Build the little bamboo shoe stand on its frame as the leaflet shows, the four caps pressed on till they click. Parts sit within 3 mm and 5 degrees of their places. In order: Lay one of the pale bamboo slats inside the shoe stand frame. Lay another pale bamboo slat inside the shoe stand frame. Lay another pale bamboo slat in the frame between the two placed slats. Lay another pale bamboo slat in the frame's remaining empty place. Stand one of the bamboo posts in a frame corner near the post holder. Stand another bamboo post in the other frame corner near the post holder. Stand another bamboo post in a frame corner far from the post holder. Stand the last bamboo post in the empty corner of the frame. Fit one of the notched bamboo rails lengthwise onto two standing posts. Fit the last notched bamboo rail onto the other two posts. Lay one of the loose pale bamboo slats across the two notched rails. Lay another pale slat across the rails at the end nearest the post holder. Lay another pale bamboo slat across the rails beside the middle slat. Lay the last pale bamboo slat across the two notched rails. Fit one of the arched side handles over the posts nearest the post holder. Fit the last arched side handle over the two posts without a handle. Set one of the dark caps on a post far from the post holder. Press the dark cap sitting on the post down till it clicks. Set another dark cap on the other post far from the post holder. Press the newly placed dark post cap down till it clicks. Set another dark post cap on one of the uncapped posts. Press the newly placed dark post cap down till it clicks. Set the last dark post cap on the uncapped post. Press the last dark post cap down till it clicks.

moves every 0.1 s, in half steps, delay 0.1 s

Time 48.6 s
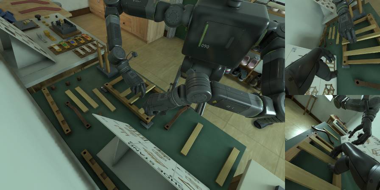C549 R507644376518596480570473434021t515528624i523564625m506565625r490543556l478542551e470567466 L524624335501600501596500472036t515478624i524428626m506428625r490459566l479461560e622594321

R504514501
R505510504
R508504506501500498500
R506504505504500498500
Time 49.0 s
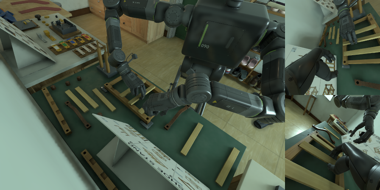C549 R507647376519596480570473434021t514528624i523564625m506565625r490543556l478542551e470569465 L524624334501600501596500472036t515478624i524428626m506428625r490459566l479461560e622594321

R503504502504500498500
R499502502503502500500
R498498503505502504500
R499498502510500510500
